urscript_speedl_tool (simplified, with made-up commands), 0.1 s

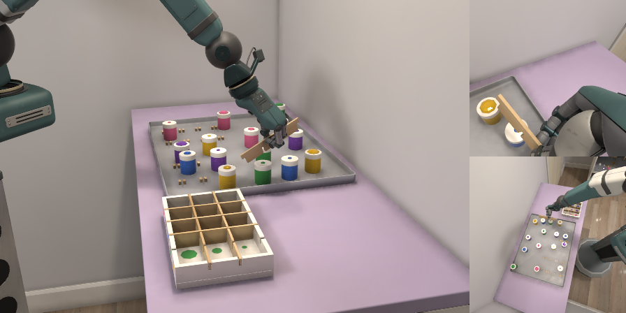R 77 395 1098, 9 87 49, 64 33 -69, 0, tips 14 31 126, 20 46 120, 5 44 113. Base. Camera 504, -1 37 93, 100 2 0

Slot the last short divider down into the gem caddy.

speedl(in_tool([-0.093, 0.181, -0.101, -0.29, -0.05, -0.14]), a=5)
rq_move(255)
set_thumb([0.000, 0.000, 0.000])
set_index([0.000, 0.000, 0.000])
set_middle([0.000, 0.000, 0.000])
set_base([0.000, 0.000, 0.00])
